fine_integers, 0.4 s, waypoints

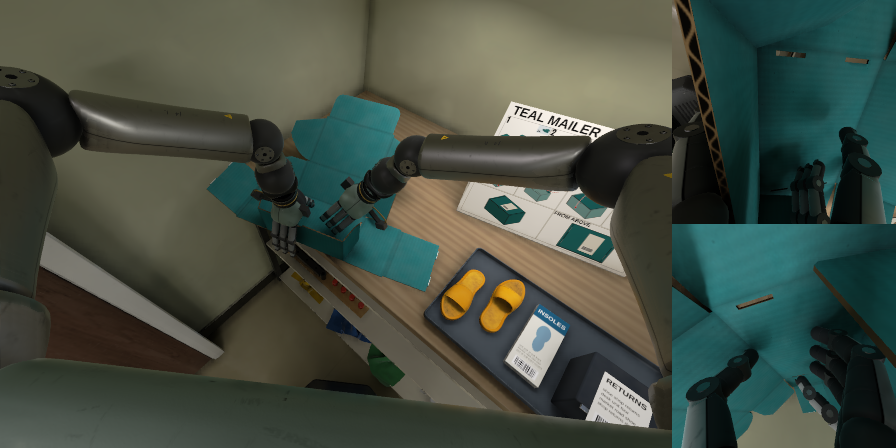R 599 46 858, 18 46 -87, -85 51 9, 59, tips 0 -39 145, 23 39 147, 0 38 146, -23 38 146. L 548 152 860, 17 -5 -98, 93 -33 18, 126, tips 0 75 145, 23 -74 147, 0 -73 147, -23 -74 147. Base. Head 6 54. Camera 125 6 1481, 58 6 -82, 10 -99 0
59856,4639,85822,-13028,23695,4579,5944,0,-3937,14483,2303,3861,14682,0,3777,14637,-2303,3803,14628,54844,15177,86003,24495,17230,1656,12610,0,7542,14478,2303,-7406,14664,0,-7338,14683,-2303,-7366,14677,0,0,0,1005,9508

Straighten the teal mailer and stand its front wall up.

59771,4579,84813,-13034,23593,4280,5925,0,-3928,14489,2303,3808,14883,0,3823,14677,-2303,3829,14653,54697,15473,83515,24751,17382,1769,12610,0,7582,14491,2303,-7357,14664,0,-7334,14669,-2303,-7360,14666,1,2,-4,977,9495
